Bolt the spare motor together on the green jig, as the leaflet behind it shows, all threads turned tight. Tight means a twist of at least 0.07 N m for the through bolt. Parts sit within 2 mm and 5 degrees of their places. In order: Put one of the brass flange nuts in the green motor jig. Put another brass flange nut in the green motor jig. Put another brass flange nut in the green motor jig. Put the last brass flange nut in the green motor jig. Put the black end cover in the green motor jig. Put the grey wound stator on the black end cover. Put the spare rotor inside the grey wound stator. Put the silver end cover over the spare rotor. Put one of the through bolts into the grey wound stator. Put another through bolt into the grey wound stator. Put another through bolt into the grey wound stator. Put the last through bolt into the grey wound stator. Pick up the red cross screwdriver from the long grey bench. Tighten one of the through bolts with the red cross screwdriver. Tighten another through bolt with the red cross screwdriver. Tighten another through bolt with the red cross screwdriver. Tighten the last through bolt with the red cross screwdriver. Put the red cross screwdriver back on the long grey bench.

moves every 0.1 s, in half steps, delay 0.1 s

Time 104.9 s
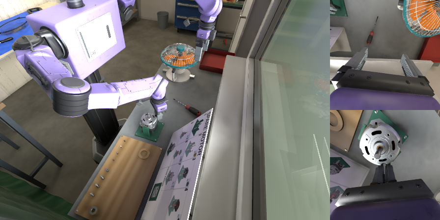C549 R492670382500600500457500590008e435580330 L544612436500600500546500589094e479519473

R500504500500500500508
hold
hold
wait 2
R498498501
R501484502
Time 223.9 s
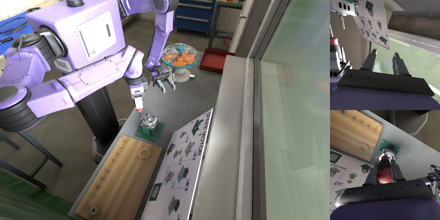C549 R471633371500600500483500599033e410574314 L505643406544506410590501544047e499558452

R499500498501648502500e499472503
R499500498501648502500
R497500499500642500500e497472503
R497500499500600500500
hold
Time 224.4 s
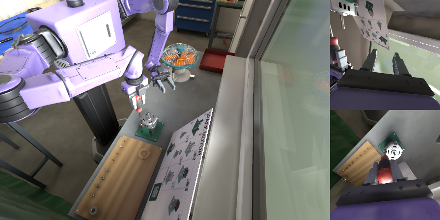C549 R471633371500600500580500560033e410566315 L505643406544506410590501544047e499558452

hold
hold
hold
R500496500500492500500
R500494500500478500500
R501494502500438500500
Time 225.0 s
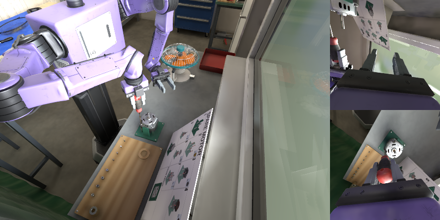C549 R470633371500600500586500550033e409565315 L505643406544506410590501544047e499558452

R501496502500398500500e500524496
R501498504500368500500
R501500502500358500500e500538494
R501500502500354500500
R501500502500354500500e500540496
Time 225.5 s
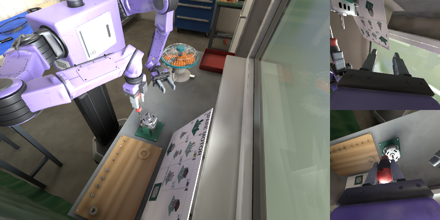C549 R471632371500600500541500591033e409570314 L505643406544506410590501544047e499558452

R499498503500354500500
R499500503500354500500e502534499
R497500503500354500500e501532497
R497500503500354500500
R497498503500354500500e500534500
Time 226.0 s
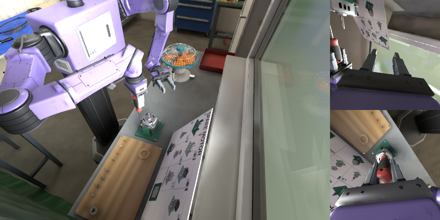C549 R471632372500600500429500570033e410577314 L505643406544506410590501544047e499558452

R498500501500354500500
R498500501500354500500e501540504
R497500499500354500500
R497500499500354500500e497540503
R497500499500354500500
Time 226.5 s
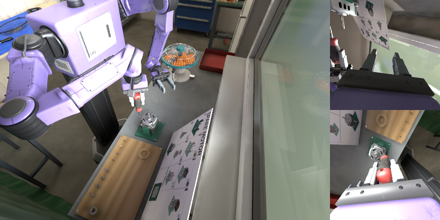C549 R470632372500600500405499468033e410585314 L505643406544506410590501544047e499558452

R497500499502354499500e498542507
R499500498502354499500
R499500498500354500500e499544509
R499498498500354500500
R499500498500352500500e501544513
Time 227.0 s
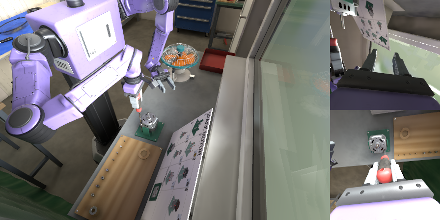C549 R470632371500600500486500401033e409593316 L505643406544506410590501544047e499558452

R501500497500362500500
R501504497500402500500
R500506500500458500500
R499506503500534500500e497500497
R499504503500596500500
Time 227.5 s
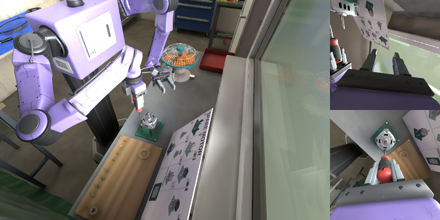C549 R470633371500600500566500424033e409600318 L505643406544506410590501544047e499558452

R499500503500632500500e498466488
R499500503500644500500
R501500502500648500500e501462491
R501500502500648500500
R501500502500648500500e502462493
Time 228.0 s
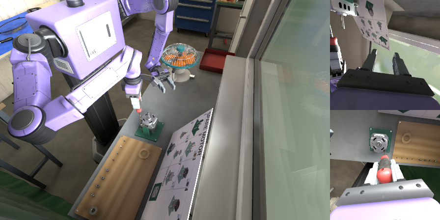C549 R470633372500600500483500401033e409594316 L505643406544506410590501544047e499558452

R501500502500648500500
R503500501500648500500e503466497
R503500501501648502500
R503500501501648502500e504470499
R502500499501648502500
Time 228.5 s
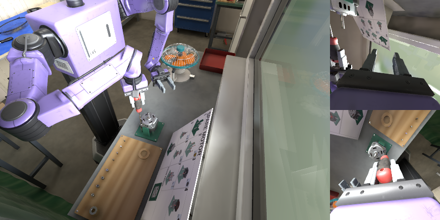C549 R470633372500600500408500462033e409585314 L505643406544506410590501544047e499558452

R502500499500648500500e502470499
R502500499500650500500
R502500499499650503500e502468499
R501500497501648502500
R501500497501648502500e501466502
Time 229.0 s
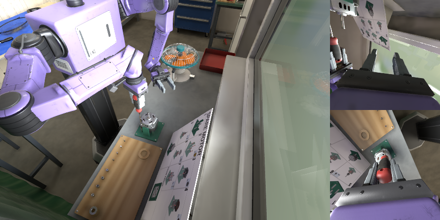C549 R471633372500600500434500575033e410578314 L505643406544506410590501544047e499558452

R499500498500648500500e498470501
R499500498500648500500
R499500498500648500500e499468503
R499500498500648500500
R499500498501640502500e500470504
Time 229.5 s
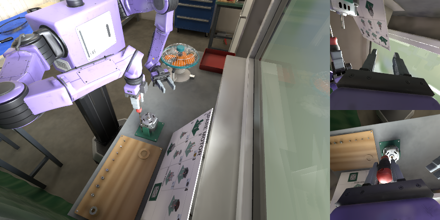C549 R471633371500600500527500596033e409570314 L505643406544506410590501544047e499558452

R497500499500600500500
R497500499500552500500
hold
R500500500
hold
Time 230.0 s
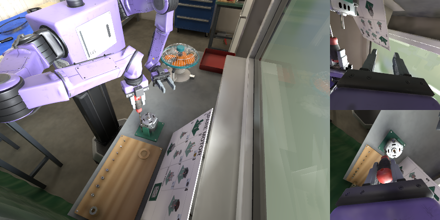C549 R470633371500600500587500549033e409566315 L505643406544506410590501544047e499558452

hold
R500496500500492500500
R500494500500478500500
R501494502500438500500e499512496
R501496502500396500500
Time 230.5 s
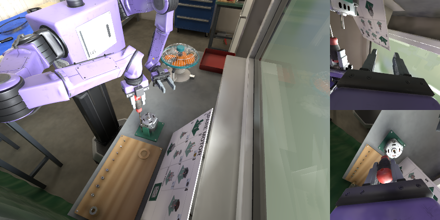C549 R471633371500600500585500553033e409566315 L505643406544506410590501544047e499558452

R501498502500368500500e503536497
R501498502500358500500
R501500502500356500500e500540496
R501500504500354500500
R500500504500354500500e501536497
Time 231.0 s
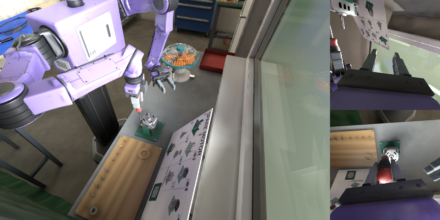C549 R471632371500600500510500600033e409572314 L505643406544506410590501544047e499558452

R499500503500352500500
R497500503500354500500e500536500
R496500501500354500500
R496500501500354500500e501536502
R498498501500354500500
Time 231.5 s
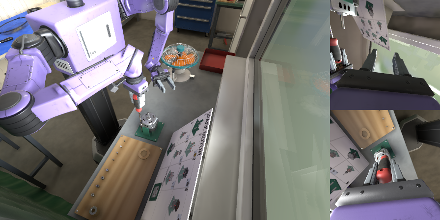C549 R471632372500600500422500562033e410580314 L505643406544506410590501544047e499558452

R498500501500354500500e501538504
R498500501500354500500
R497500499500354500500e497542503
R497498499500354500500
R497500499500354500500e495542504
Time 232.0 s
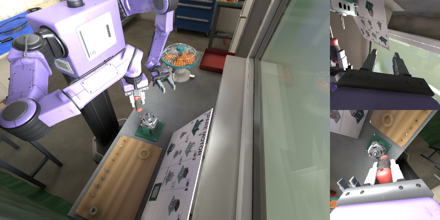C549 R470632372500600500414500448033e410587315 L505643406544506410590501544047e499558452

R497500499500352500500
R499500498500352500500e497546508
R499500498500354500500
R501500497502354499500e501546515
R501500497500362500500
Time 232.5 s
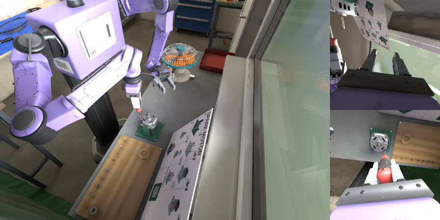C549 R470632371500600500508500400033e409596316 L505643406544506410590501544047e499558452

R501504497500402500500e498520505
R500506500500458500500
R500506500500534500500
R499502503500596500500
R499500503500632500500e499458487
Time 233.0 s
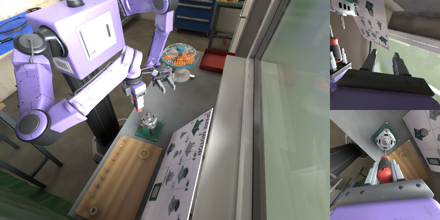C549 R470633371500600500561500421033e409600317 L505643406544506410590501544047e499558452

R499500503500646500500
R501500502500648500500e498462490
R501500502500648500500
R501500502500648500500e503468497
R501500502500648500500
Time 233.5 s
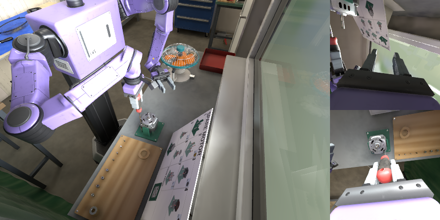C549 R470633372500600500461500408033e409590315 L505643406544506410590501544047e499558452

R503500501500648500500e503464497
R503500501501648502500e503462497
R503500501501648502500e504466499
R503500501498648501500
R502500499498648501500e501466497
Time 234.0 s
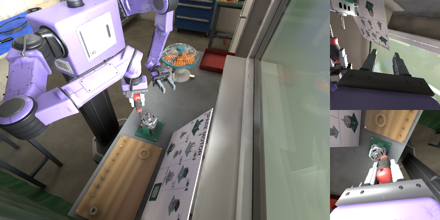C549 R470633372500600500400500495033e409583314 L505643406544506410590501544047e499558452

R502500499501648502500
R501500497501648502500e500472500
R501500497501650502500
R499500498500650500500e498470501
R499500498500650500500
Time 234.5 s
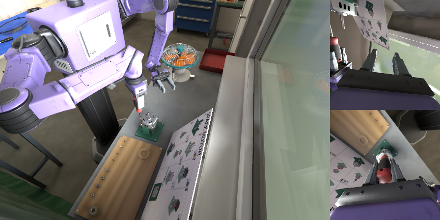C549 R471633372500600500451500587033e410575314 L505643406544506410590501544047e499558452

R499500498500648500500e499470503
R499500498501648502500
R499500498501648502500e502470506
R499500498501642502500
R497500499500600500500
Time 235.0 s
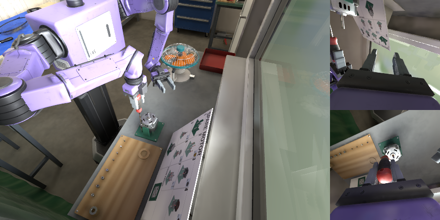C549 R471633371500600500558500582033e410567315 L505643406544506410590501544047e499558452

R497500499500552500500
hold
R500500500
hold
hold
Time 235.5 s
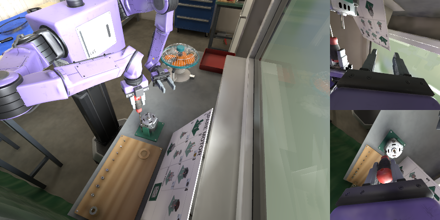C549 R470633371500600500587500549033e409564315 L505643406544506410590501544047e499558452

R500496500500492500500
R500494500500478500500e499508498
R501494502500438500500
R501496502500396500500e503528497
R501498502500368500500
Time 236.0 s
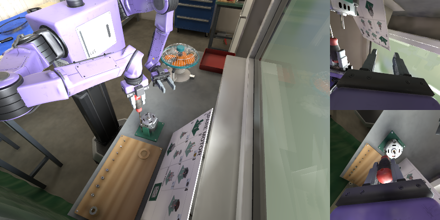C549 R470632371500600500580500561033e409565315 L505643406544506410590501544047e499558452

R501500502500358500500e500540494
R501500502500356500500
R500500504500354500500e500540496
R499500503500354500500
R499500503500352500500e502534499
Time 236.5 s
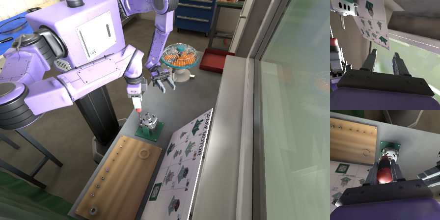C549 R471632371500600500488500599033e410572314 L505643406544506410590501544047e499558452

R499500503500354500500
R499500503500354500500e500536500
R497498503500354500500
R496498501500354500500e498540501
R496498501500354500500
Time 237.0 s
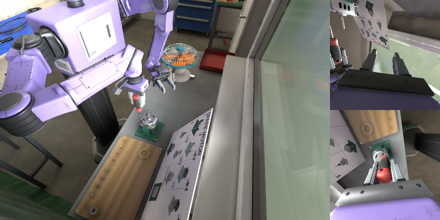C549 R470632372500600500406500534033e410580314 L505643406544506410590501544047e499558452

R497500499500354500500e499536503
R497502499500354500500
R497500499500354500500e497540503
R499500498500354500500
R499500498500354500500e501542508
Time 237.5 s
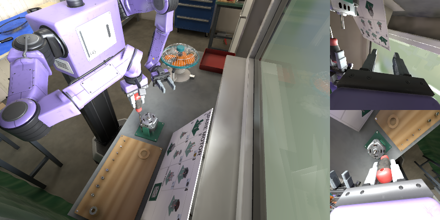C549 R470632372500600500428500431033e409587315 L505643406544506410590501544047e499558452

R499500498500354500500
R499500498502352499500e497540508
R499498498502352499500e497542510
R501500497500362500500
R501504497500404500500
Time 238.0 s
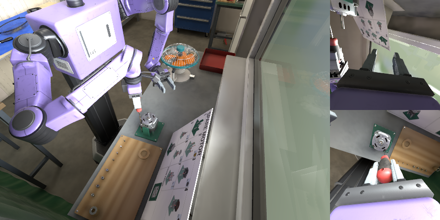C549 R470632371500600500530500405033e409596316 L505643406544506410590501544047e499558452

R500508500500458500500
R499506503500532500500e497500499
R499502503500592500500
R499502503500630500500e498468490
R499500503500644500500
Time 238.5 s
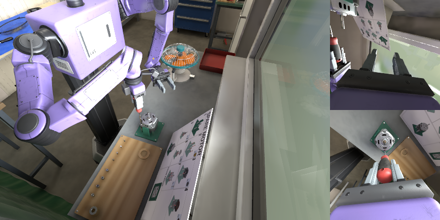C549 R470633371500600500547500412033e409598317 L505643406544506410590501544047e499558452

R501500502500646500500e501462491
R501500502501646502500
R501500502501646502500e502466495
R501500502501646502500
R501500502501646502500e503466497
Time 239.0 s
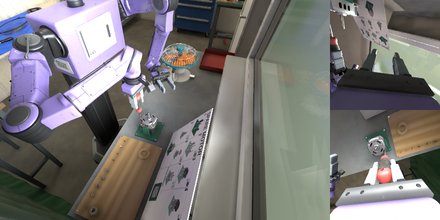C549 R470633372500600500454500411033e409590315 L505643406544506410590501544047e499558452

R503500501501646502500
R503500501499646503500e506466498
R503500501499646503500
R502500499501646502500e502468499
R502500499500646500500
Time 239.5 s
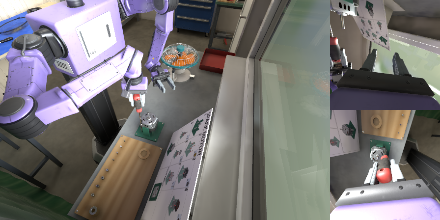C549 R470633372500600500401500512033e410582314 L505643406544506410590501544047e499558452

R501500497500646500500e500472500
R502500499501638502500
R502500499501598502500
R500500500
R498500501500516500500
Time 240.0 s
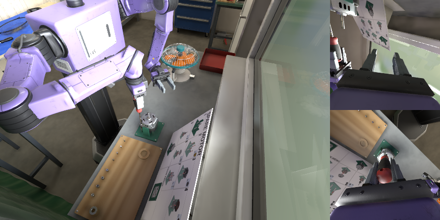C549 R471633372500600500458500591033e410575314 L505643406544506410590501544047e499558452

hold
hold
R500500500501522502500e503502501
R500500500501540502500
R500500500501538502500
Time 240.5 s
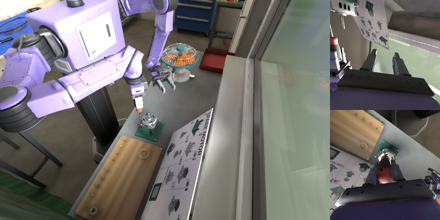C549 R471633372500600500466500594033e410574314 L505643406544506410590501544047e499558452

R500500500500522500500
hold
hold
hold
R500500500500524500500
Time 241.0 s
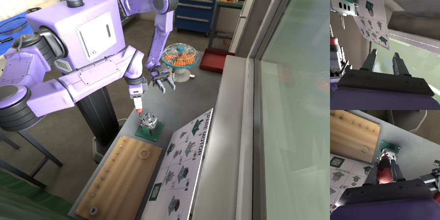C549 R471633371500600500482500598033e410574314 L505643406544506410590501544047e499558452

R500500500500542500500
R500500500500540500500
hold
hold
hold
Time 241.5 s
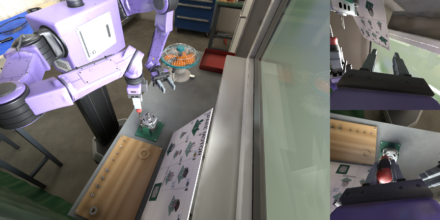C549 R471633371500600500502500600033e410572314 L505643406544506410590501544047e499558452

hold
R500500500500522500500e497504497
R499500498500540500500
R499500498500540500500
hold
